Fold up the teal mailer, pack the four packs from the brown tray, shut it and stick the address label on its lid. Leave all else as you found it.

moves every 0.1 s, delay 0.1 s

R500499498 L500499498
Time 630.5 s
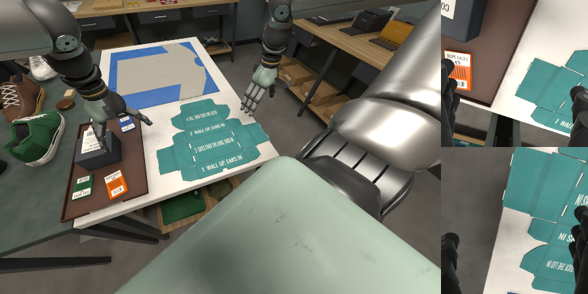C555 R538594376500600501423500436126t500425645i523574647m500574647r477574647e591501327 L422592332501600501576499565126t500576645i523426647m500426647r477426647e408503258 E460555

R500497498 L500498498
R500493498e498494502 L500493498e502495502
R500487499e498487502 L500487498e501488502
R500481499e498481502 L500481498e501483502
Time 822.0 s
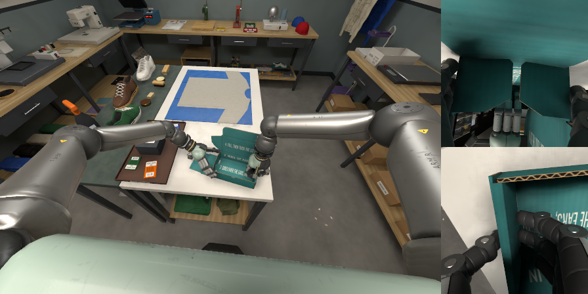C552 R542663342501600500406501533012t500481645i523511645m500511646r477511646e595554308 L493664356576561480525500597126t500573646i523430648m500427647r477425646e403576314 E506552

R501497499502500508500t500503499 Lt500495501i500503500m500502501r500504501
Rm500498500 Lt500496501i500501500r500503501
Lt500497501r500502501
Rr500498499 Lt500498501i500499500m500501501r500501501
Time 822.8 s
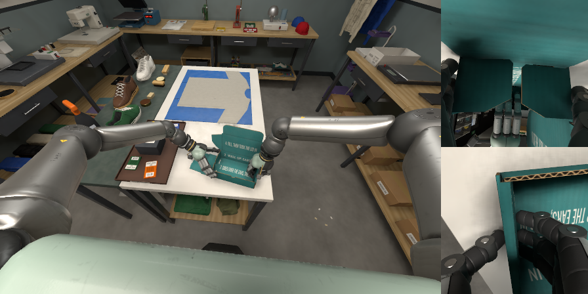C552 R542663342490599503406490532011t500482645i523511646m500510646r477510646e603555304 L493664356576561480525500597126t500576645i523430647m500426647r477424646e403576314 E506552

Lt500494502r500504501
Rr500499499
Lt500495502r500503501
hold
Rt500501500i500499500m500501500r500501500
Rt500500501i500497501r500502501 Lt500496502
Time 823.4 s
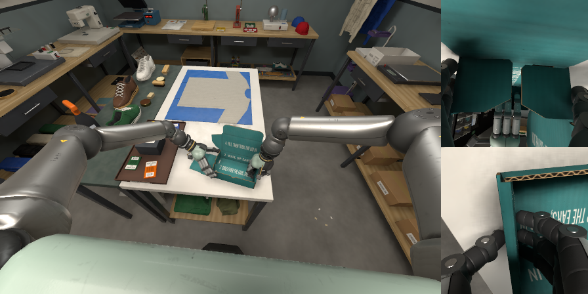C552 R542662341490599503406490532010t500482645i523511646m500510646r477510646e603555304 L493664356576561480525500597126t500575645i523430647m500427647r477424645e403576314 E506552

Rt500499500
Rt500504499i500500499m500499500r500499500
Rt500516493i500495496m500493497r500493497 Lt500495502i500502501r500503502
Rt500526487i500489494m500488495r500488495 Lt500494502i500503501m500502501r500504502
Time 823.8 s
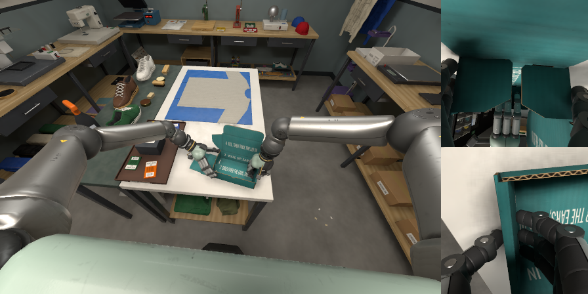C552 R542662341490599503406490532012t500480645i523510647m500511646r477511646e603555304 L493664356576561480525500597126t500575645i523430647m500427647r477424645e403576314 E506552

Rt500528485i500487494m500486494r500487494
Rt500524487
Lt500495502i500502501r500504502
Rt500523488 Lt500496501m500501500r500503501
Li500501500
hold
Lt500497501
R499500499 Lt500498501r500502501
R499501499 Lt500499500i500500501m500500501r500501500
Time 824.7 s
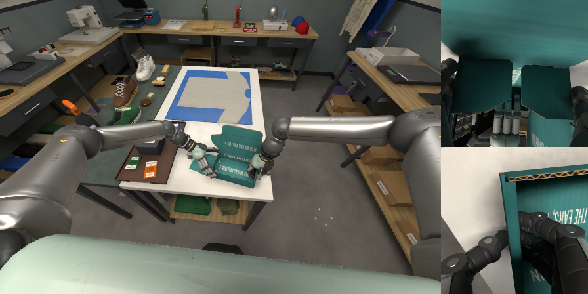C552 R542663341490599503406490532003t500486643i523507644m500507645r477507645e603555304 L493664356576561480525500597126t500575644i523430647m500426646r477424645e403576314 E506552

R499502499 Lt500501500m500499500r500499500
R499502499 Li500499500
R499502499 Lt500501500i500499500m500499499r500499499
R499502499 Li500499500r500499499
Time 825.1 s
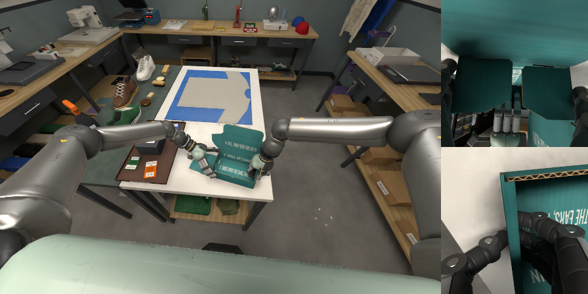C552 R542664341490599503406490532003t500486643i523507644m500507645r477507645e603555304 L493664356576561480525500597126t500577644i523429647m500425646r477422645e403576314 E506552

R500502499 Lt500503498i500496498m500496497r500496497
Lt500507495i500491495m500493496r500492495
R501501499 Lt500509494i500491495m500493496
Lt500506496i500493496r500497498
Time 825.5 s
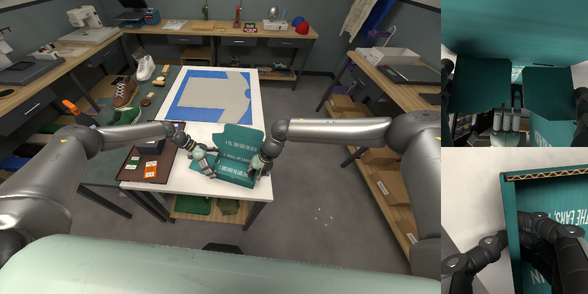C552 R542664341490599503406490532003t500486643i523507644m500507645r477508645e603556304 L493664356576561480525500597126t500580642i523424645m500422644r477419642e403576314 E506552

Lt500502499
Lr500502501
Lt500499501
L497497499t500498502i500502502m500503502r500502502
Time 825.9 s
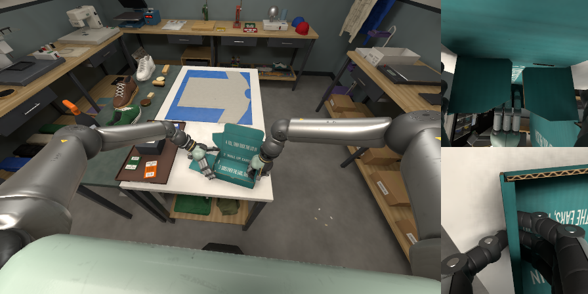C552 R542664341490599503406489532003t500486643i523507644m500507645r477508645e603556304 L493664356576561480525500597126t500585639i523418642m500417641r477416640e403576314 E506552

L490492497t500495504i500506504m500506504r500505504
L485486492500499501500t500492505i500509505m500509505r500508505
L483481485500496502500t500489505i500512504m500511504r500511505
L485478477501495503500t500488503i500512502m500512502r500511503
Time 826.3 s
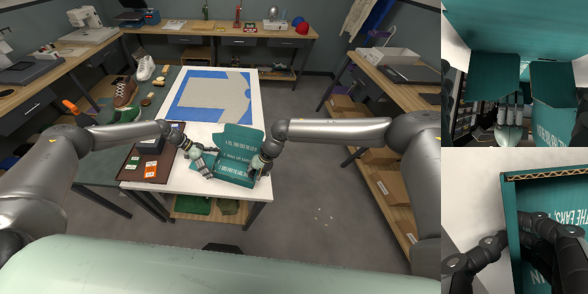C552 R542664341490599503406489532003t500486643i523507644m500507645r477508645e603556304 L489660354576562481524500597126t500580643i523424646m500424645r477422644e399574312 E506552

L490476469501494504500t500490501i500511500m500511500r500512501
L499477464500493505500t500495500i500510499m500510499r500511500
L509481463500494504500t500499500i500510500m500510500r500510500
L518484463500494504500t500498500i500510500m500510500r500510500
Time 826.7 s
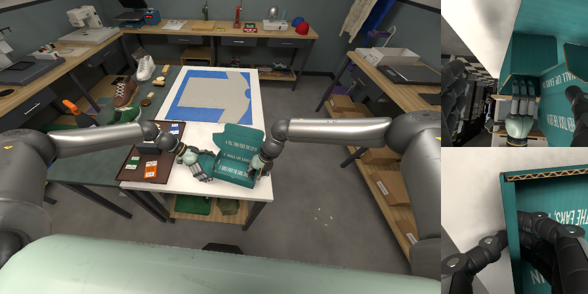C552 R542664342490599503406490532003t500486643i523507644m500507645r477508645e603556304 L486652343574566488515500599115t500569645i523437647m500437646r477435647e384569303 E506552

L526488467500495503500t500494500i500511500m500511500r500510500
L532493472500495503500t500490500i500505500m500505500r500511500
L537497477501496503500t500489500i500505500m500505500r500505500e517507514
L539499480501496503500t500488500i500503500m500504500r500505500e523508518
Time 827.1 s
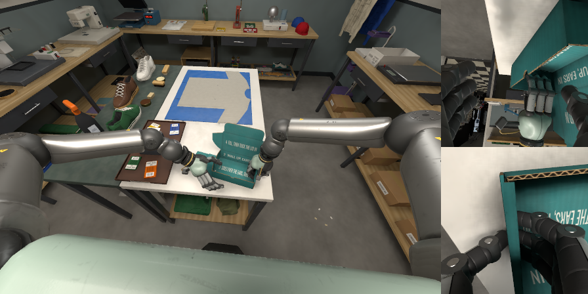C552 R542664342490599503406490532003t500486643i523507644m500507645r477508645e603556304 L498647329570571495506501600097t500563645i523449647m500448646r477449647e382570301 E506552

L540500481500496503500t500489500i500503500e527510519
L540501481500496502500t500499500i500502500e530511519
L540502482501497502500t500491500i500507500m500507500r500507500
L539503484501498502500t500500499i500501500m500500501r500501500
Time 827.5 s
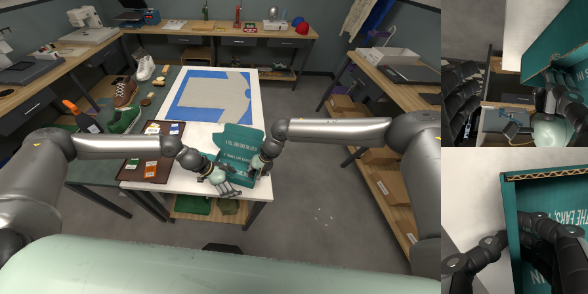C552 R542664342490599503406489532003t500486643i523507644m500507645r477508645e603556304 L513647322568573499501501600085t500554645i523451647m500452646r477452647e393573309 E506552

L538504488t500496499i500499500m500499500r500499500
L533505492500499500500t500498500
L528505494
L523505496
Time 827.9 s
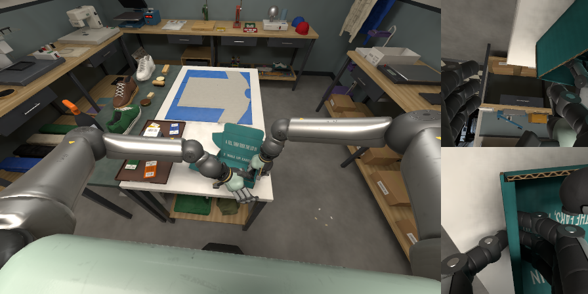C552 R542664342490599503406489532003t500486643i523507644m500507645r477508645e603556304 L530649317567574501498500600081t500551645i523453647m500452647r477453647e407579315 E506552

L516504497t500499500
L511502498
hold
hold
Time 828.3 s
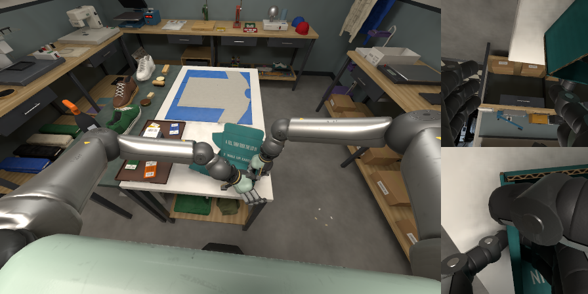C552 R542664342490599503406489532003t500486643i523507644m500507645r477508645e603556304 L537651316567574501498500600080t500550645i523452647m500452646r477452647e415582317 E506552

hold
hold
L499501499
R501502499 L498503500
L498504500
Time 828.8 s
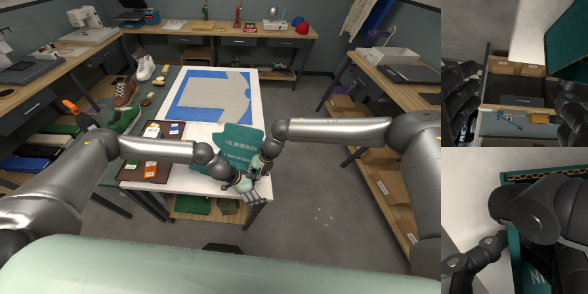C552 R542664342490599503406489532003t500486643i523507644m500507645r477508645e603556304 L537651316567574501498500600080t500550645i523452647m500452646r477452647e415582317 E506552

L498504500
R501503499 L498504500
Re498499501 L497505500
L497506500
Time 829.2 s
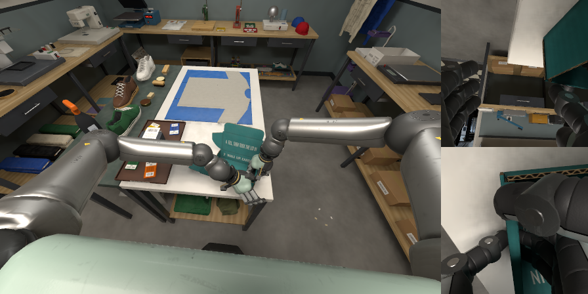C552 R542664342490599503406489532003t500486643i523507644m500507645r477508645e603556304 L536652316567574501499500600079t500549645i523452647m500452646r477452647e414583317 E506552

L496508500
R501503499 L496508500
L496508500
Rt500522489i500488495m500487494r500489495 L496508500
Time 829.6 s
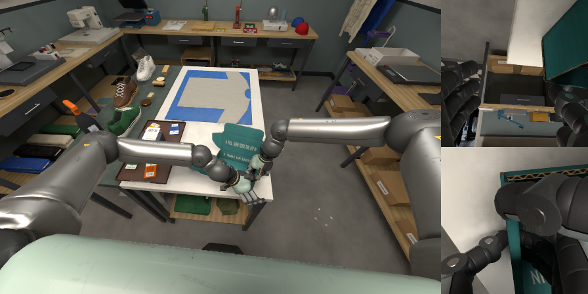C552 R542664342490599503406489532003t500487643i523507644m500507645r477508645e602555305 L536653317568573502499498600079t500549645i523452647m500452646r477452647e414583317 E506552

L496508500t500501500
hold
Lt500502500
L496508500
R501504499 L496510500
L495512500
L494513501
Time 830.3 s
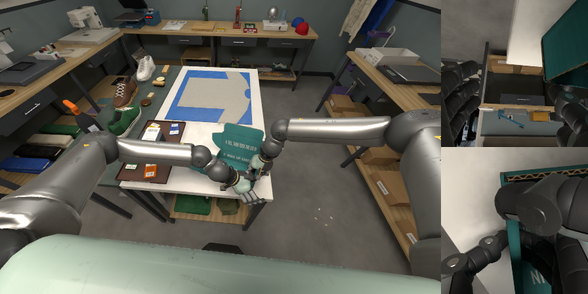C552 R542664342490599503406489532003t500486643i523507645m500507645r477508645e602555305 L536653317568573502499497600079t500549645i523452647m500452646r477452647e413583316 E506552

L494515501t500502501
R501505499 L494516501
L494518501t500503501
L493518501
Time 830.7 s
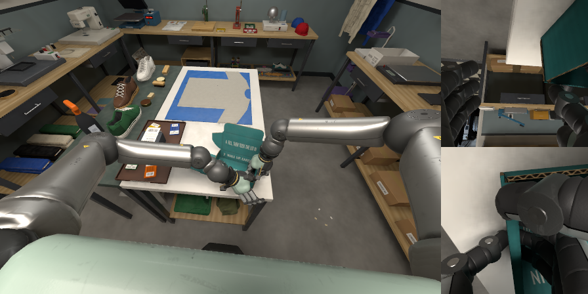C552 R542665343490599504406489532003t500487643i523507645m500507645r477508645e602556306 L536654317569572504500495600079t500549644i523452647m500452646r477452647e413584317 E506552

L493519501
R501505499
hold
Lt500504501
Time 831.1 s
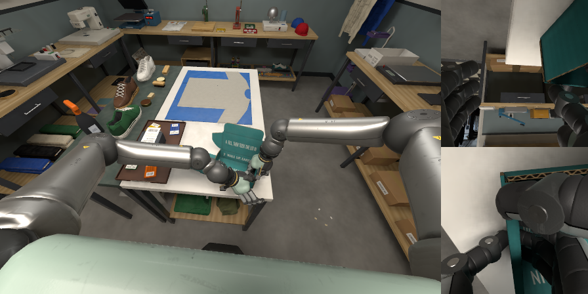C552 R542665343490599504406489532003t500487643i523508645m500508645r477508645e602556306 L536654318569572504500494600079t500549645i523452647m500452646r477452647e413585316 E506552

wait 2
R501502499t500516493i500491496m500490496r500492497
R501499498t500510497i500494498m500494498r500495499
Rt500506499i500496499m500496499r500497499
Rt500503499i500497499m500497498r500498499
R501499498t500501500i500498499m500497499r500499499 Lt500505501
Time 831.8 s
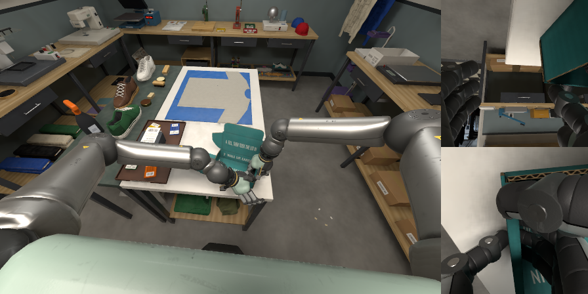C552 R542664343490599503406489532004t500486644i523508645m500508646r477509646e602555306 L536654317569572505500494600079t500549645i523452647m500452646r477452647e412584316 E506552

Ri500498499m500498499
Rt500500501i500498499
R501500499
Rt500499500i500498499m500498499r500499500 Lt500506501
Ri500499499
Ri500499500m500499500
Rr500499500 L494519502
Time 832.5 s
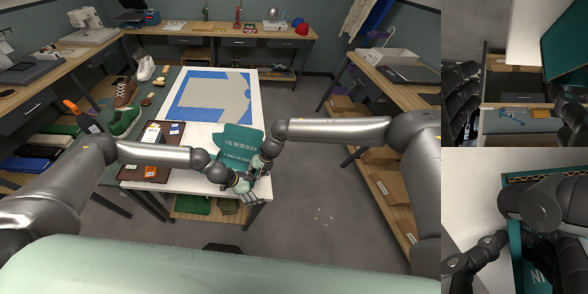C552 R542664342490599503406489532008t500484645i523510646m500510646r477510646e602555306 L536654317569572505500494600079t500549645i523452647m500452646r477452647e412584316 E506552

Ri500500501m500501500r500500499
Ri500501500r500501500
R501500500t500499501
Rt500498501i500501500m500501500r500501500
Rt500496500i500503499m500503499r500503499 Lt500506501
Rt500493500i500509500m500509500r500509500
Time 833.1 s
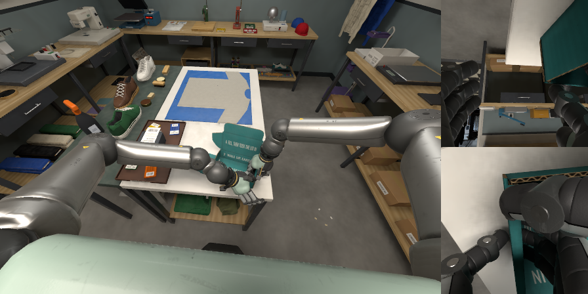C552 R542664342490599503406490532010t500483645i523511646m500512646r477512646e603555306 L536654317569572505500494600079t500549645i523452647m500452646r477452647e412585316 E506552

Rt500490500i500515500m500515500r500514500
Rt500489500i500514500m500514500r500514501 Lt500505500
Rt500488500i500512500m500512500r500512500
Rt500488500i500511500m500511500r500511500 Lt500504500
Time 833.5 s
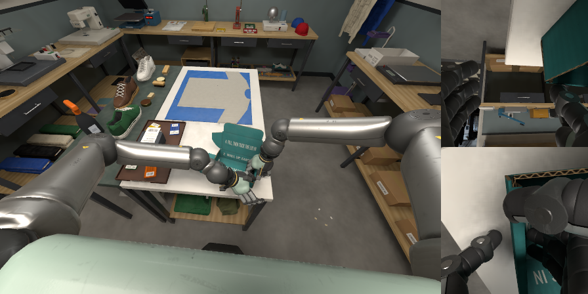C552 R543664342490599503406490532028t500476645i523522646m500522646r477522646e603555306 L536654317569572505500493600081t500551646i523452647m500452646r477452647e412585316 E506552

Rt500487500i500511500m500511500r500511500 Lt500503500
Rt500487500i500512500m500512500r500512500
Rt500487500i500512500m500512500r500512500
Rt500487500i500512500m500512500r500512500 Lt500502500
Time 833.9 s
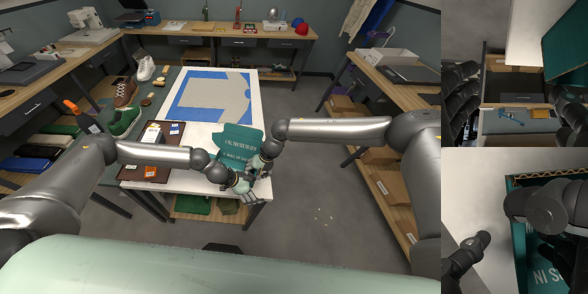C552 R542664342490599503406490532058t500461645i523537646m500537646r477537646e603555306 L536654317569572505500493600081t500551645i523452647m500452646r477452647e412585316 E506552

Rt500487500i500512500m500512500r500512500
Rt500487500i500512500m500512500r500512500 Lt500502501
Rt500487500i500512500m500512500r500512500 Lt500502501
Rt500487500i500512500m500512500r500512500
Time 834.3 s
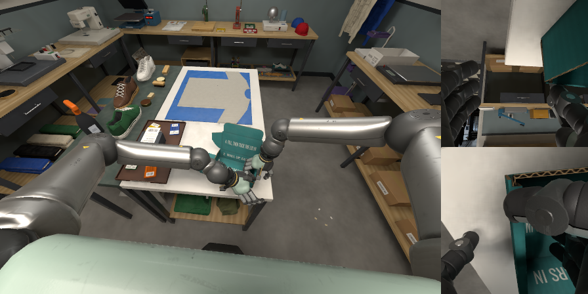C552 R542664342490599503406490532086t500447645i523551647m500551647r477551647e602555306 L536654317569572505500494600081t500551644i523452647m500452646r477452647e412585316 E506552

Rt500487499i500511500m500511500r500511500 Lt500501501
Rt500490500i500511500m500511500r500511500
Rt500490500i500508500
Ri500508500m500507500r500507500
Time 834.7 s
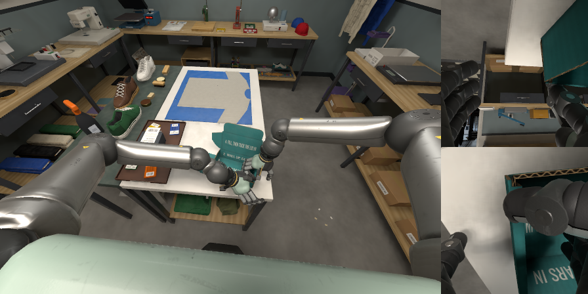C552 R542664342490599503406490532115t500433645i523566647m500566647r477566647e602555306 L536654318569572505500494600081t500551645i523452647m500452646r477452647e412585316 E506552

Rt500495500m500505500r500505500
Rt500497500i500503500
Lt500501502
hold
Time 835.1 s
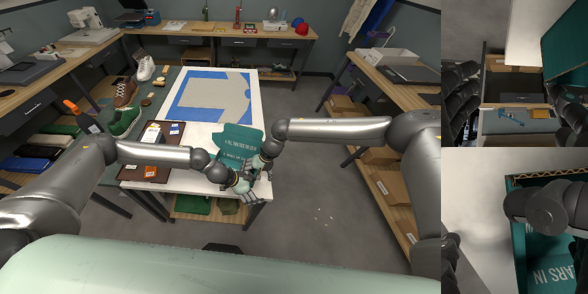C552 R542664342490599503406490532126t500425645i523574647m500574646r477574646e602555306 L536654318569572505500494600081t500550645i523452647m500452646r477452647e412585316 E506552

R500499501 Lt500500502
R501495502
R502491504500500501500
R503486503501500502500
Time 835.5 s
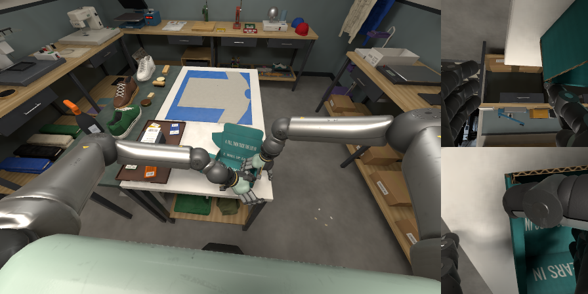C552 R543662343490599503406489532126t500424645i523574647m500574647r477574647e603555306 L536654318569572505499493600080t500550646i523452647m500452646r477452647e412585316 E506552

R504483501501500503500 Lt500501500
R505481500502499504500
R507481500503498505500
R509482498504495506500
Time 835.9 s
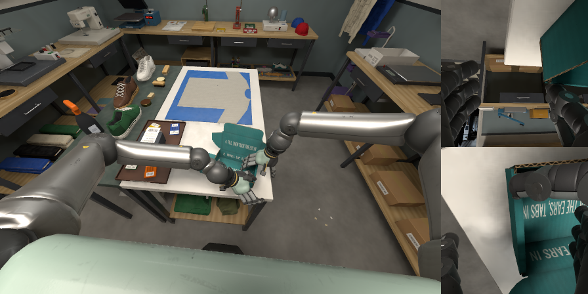C552 R544655343485599506406484531126t500424645i523574647m500574647r477574647e608551302 L536654318569572505499493600080t500550645i523452647m500452646r477452647e412585316 E506552

R510484497506491507500e526491479
R511490496508487506500
R512497495508486505500
R513499496509485504500 Lt500500501
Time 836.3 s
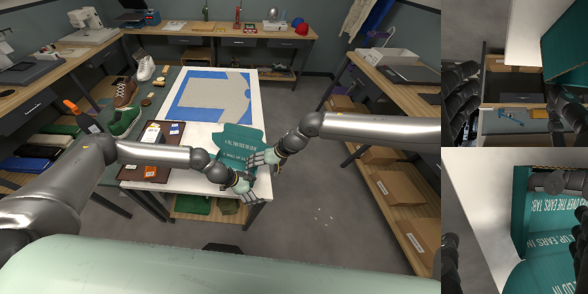C552 R549649342475596512405473514126t500424645i523574647m500574647r477574647e618548294 L536654318569572505499493600080t500550645i523452647m500452646r477452647e412584316 E506552

R513500496509484504500
R513501496509484504500
R512501495509484504500
R511501493509483504500
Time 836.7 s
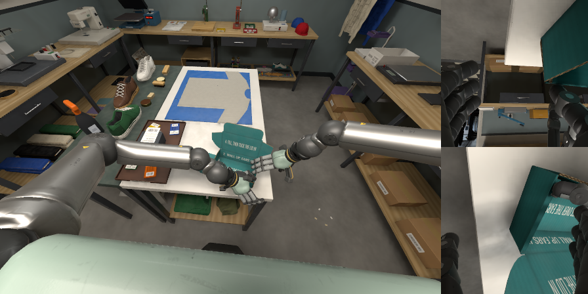C552 R554649341467592518406468492126t500424645i523573647m500574647r477574647e628549284 L536654318569572505499493600080t500550645i523452647m500452646r477452647e412585316 E506552

R512500495509484504500
R513501496509484504500
R512501496509484504500
R510501497509484504500e508500486
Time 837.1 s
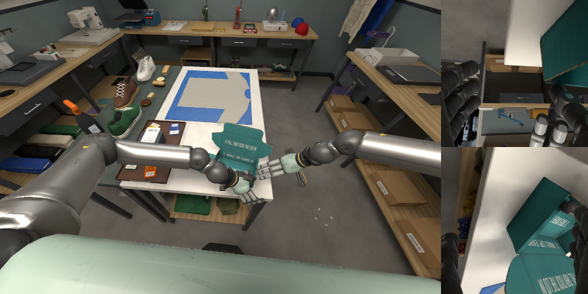C552 R560649338455587521415465461126t500424645i523573647m500574647r477574647e634551274 L536654318569572505499493600080t500550645i523452647m500452646r477452647e412585316 E506552

R509502498509484504500
R508504499509484504500 Lt500499501
R506506499509484505500
R503506501509484505500
